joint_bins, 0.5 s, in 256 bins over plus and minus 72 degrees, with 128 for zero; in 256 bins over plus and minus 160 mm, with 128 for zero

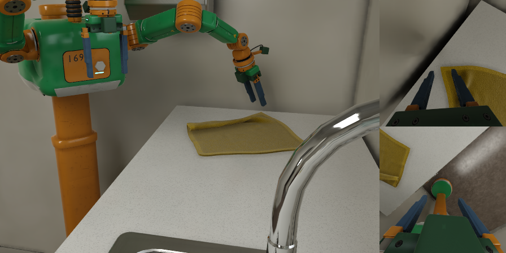R joints 128 8 -87 90 -52 98 -95, 279 5 1133, 0 0 -100, 0 -100 0, 80. L joints 113 14 111 94 75 39 -16, 266 541 965, 2 43 -90, 100 -5 0, 44. Torso joints 826. Camera 1197 -338 1341, -79 51 -35, 54 84 0

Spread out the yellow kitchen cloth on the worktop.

128 128 128 128 128 128 128 255 116 130 136 126 135 121 138 141 128
